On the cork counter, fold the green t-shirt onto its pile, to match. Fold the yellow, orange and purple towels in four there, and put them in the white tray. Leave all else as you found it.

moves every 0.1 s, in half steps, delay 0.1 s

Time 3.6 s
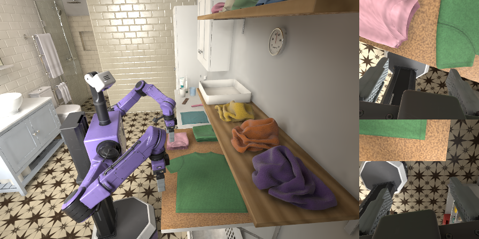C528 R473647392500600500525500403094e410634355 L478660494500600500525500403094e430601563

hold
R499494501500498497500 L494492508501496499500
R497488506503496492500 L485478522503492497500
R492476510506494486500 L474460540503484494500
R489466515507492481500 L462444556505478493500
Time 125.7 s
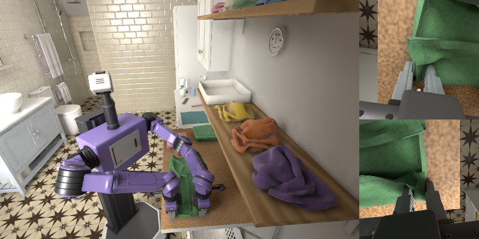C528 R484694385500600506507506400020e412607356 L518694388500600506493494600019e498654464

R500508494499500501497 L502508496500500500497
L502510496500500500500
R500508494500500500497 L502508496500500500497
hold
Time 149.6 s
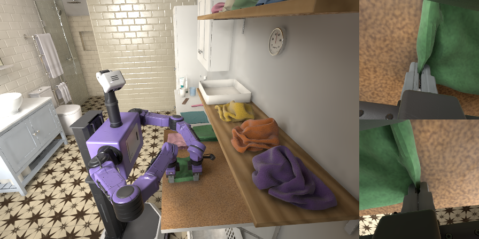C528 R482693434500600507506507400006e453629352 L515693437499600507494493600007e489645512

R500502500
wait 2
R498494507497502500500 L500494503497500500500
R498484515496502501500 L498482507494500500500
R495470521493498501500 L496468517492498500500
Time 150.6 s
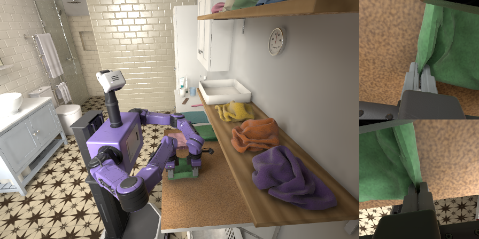C528 R481686438500600501508501400005e457622357 L514686440501600501491499600006e490643519

R491454514489488499500 L489454529490488501500
R491454514489486499500 L487454528489488499500
R489456515489486499500 L487456528490486498500
R491456514489486499500 L487456528490486498500
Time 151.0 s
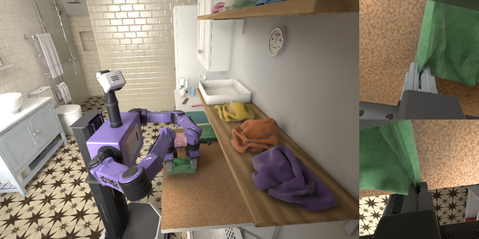C528 R479677441501600494516494402005e459614363 L512677446501600494484506598006e491642530

R489456512487486498500 L487456528490486498500
R491456511489486497500e501464528 L487456528489486499500
R491454511489486497500e500468527 L489454529490486498500
R492456512490486498500 L489454529489486497500
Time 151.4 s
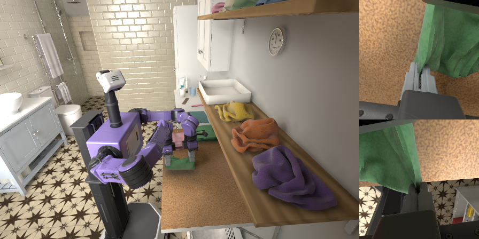C528 R477669443503599487524487404005e459607368 L509669451503599488475513596006e491641537

R494456511487486498500 L489456526489486497500
R497458508489484497500 L490458525489484497500
R500458508489482497500 L493460525489482497500
R501460507489482497500 L494460527489482497500
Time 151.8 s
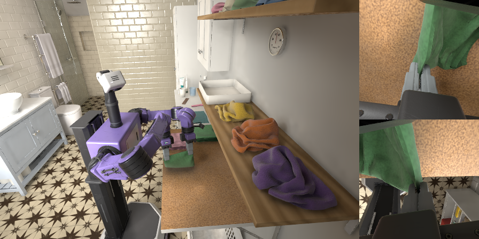C528 R476662445506598482532481407005e458602372 L508662456507598482468519593006e490641541

R503460506488482495500e496474522 L494460524489482497500
R503460506488482495500 L494460527489482497500
R503460506489482494500 L493460525490482495500
R504460504489482494500 L493460525490480495500
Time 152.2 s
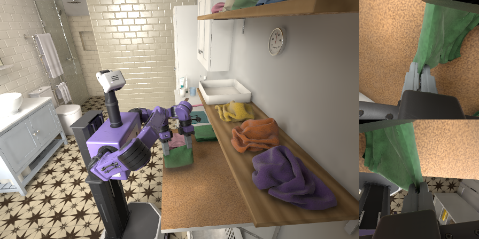C528 R476655446511596476541474413005e457598376 L507654460511596476459527587006e489640547

R504460504489482494500 L493458522489480494500
R504460504489482494500 L493460522489480494500
R504460507489482494500e491482517 L494460524489482494500
R507460507489482494500e493484517 L499460525489482494500
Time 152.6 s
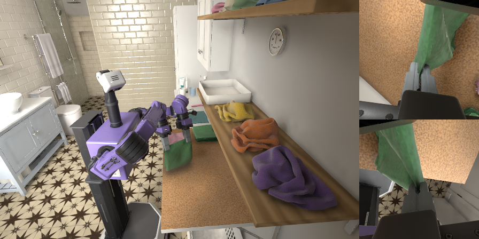C528 R477646447518594471550466421005e454592380 L505646465519594471449535579006e488639552

R512460508489482494500 L501460526490482492500
R518460508489482491500 L506460524490482492500
R522462510489482491500 L507462523490484492500
R522462510489482491500 L509462525490484492500
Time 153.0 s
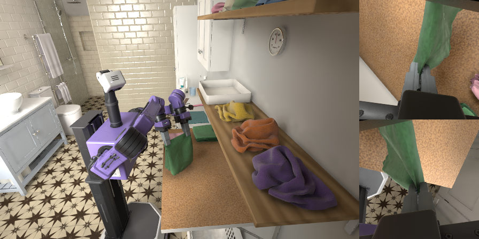C528 R479640448525591468556459428005e454590383 L506640469526591468444541572006e487638555

R522464510489484491500 L510464526490482492500
R522462510491484490500 L509462525489482491500e489484523
R522464510492484491500 L509464525491482490500e487480525
R518468508493484493500 L507466520492486491500e490486519
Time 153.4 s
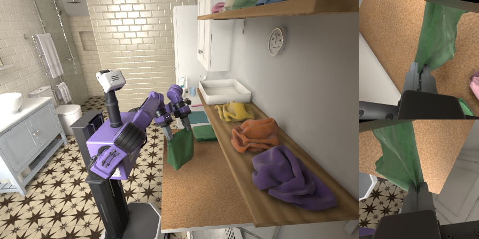C528 R484633450534587465561451438005e452587387 L507633474535587465438549562006e485635560

R514474506493488493500 L506474516495488494500e494488511
R508486503
R504494502
hold
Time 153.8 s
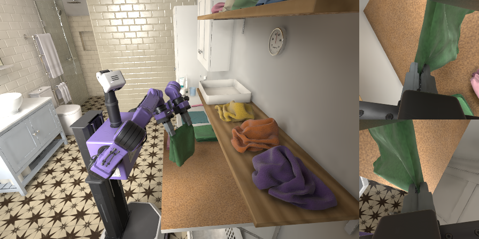C528 R486629451540585465563447444005e452587388 L508628476540585465436553556006e484634561

L500500500
hold
hold
hold
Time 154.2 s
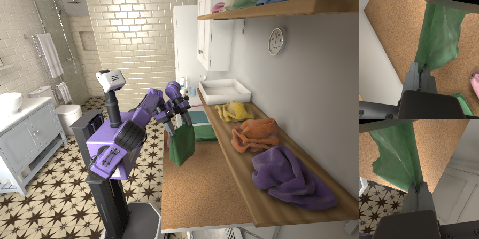C528 R486629451540585464563447444005e452587388 L508629476540585465436553556006e484634561

hold
hold
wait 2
B500500502
B500500510
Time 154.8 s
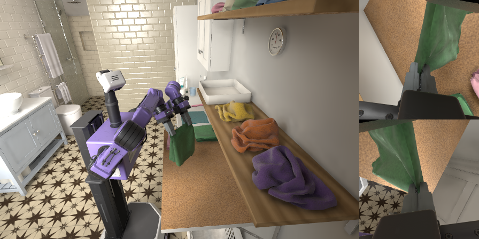C528 R486629451540585464563447444005e452587388 L508629476540585465436553556006e484634562

B500500522
L500498503 B500500537
B500500549
R501498504 L500500506 B500500560
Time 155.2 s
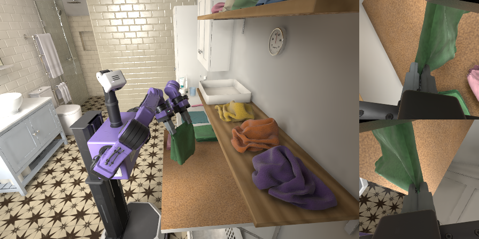C528 R487629458542585468567447449005e460587393 L508628484542585468432553551006e475633569

R500498503500498500500 L498500504 B500500568
B500500575
R499500501 L499498501499498499500 B500500579
B500500581
